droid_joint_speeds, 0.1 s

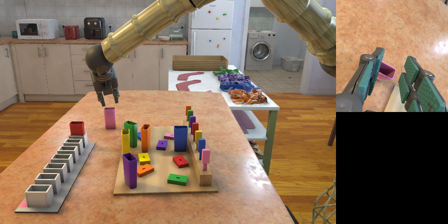R joints 123 -6 -31 77 -18 -54 88, 834 -556 135, -18 -66 -73, -98 8 18, 36. Torso joints 647. Base. Camera 1000 503 454, -34 -88 -34, -94 35 1

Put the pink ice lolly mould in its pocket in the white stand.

[0.16, 0.27, 0.27, 0.00, -0.08, 0.00, -0.71, 0.68, 0.000, 0.000, 0.000, 0.00]
